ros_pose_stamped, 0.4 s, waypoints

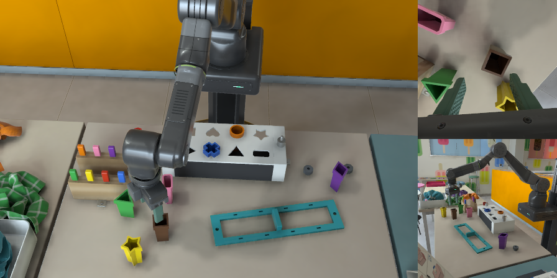R 739 -119 127, -1 0 -100, 76 65 -1, 62. Base. Camera 1396 104 1125, -67 -8 -74, -11 99 0
pose: {position: {x: 0.7391, y: -0.1194, z: 0.1271}, orientation: {x: -0.420, y: -0.907, z: 0.003, w: 0.002}}
gripper: {position: 0.0616}
base: {forward: 0.0000, left: 0.0000, turn_left: 0.000}

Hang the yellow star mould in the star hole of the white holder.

pose: {position: {x: 0.8096, y: -0.1552, z: 0.1098}, orientation: {x: -0.437, y: -0.899, z: -0.001, w: 0.001}}
base: {forward: -0.0002, left: 0.0001, turn_left: 0.000}
